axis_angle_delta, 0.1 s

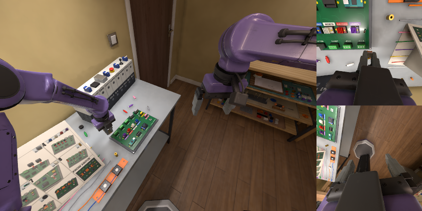R 382 -186 1241, 0 0 -100, 0 -100 0, 94. L 500 254 948, -1 5 -100, -71 70 4, 14. Base. Camera 129 -3 1544, 68 -3 -74, -5 -100 0

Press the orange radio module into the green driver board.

right position: 0.0 0.0 0.0; rotation: 0.90 0.02 -0.43 0.1
left position: 0.6 -3.6 0.7; rotation: -0.08 -0.01 1.00 19.6; gripper: 0.0
base: 0.0 0.0 0.0
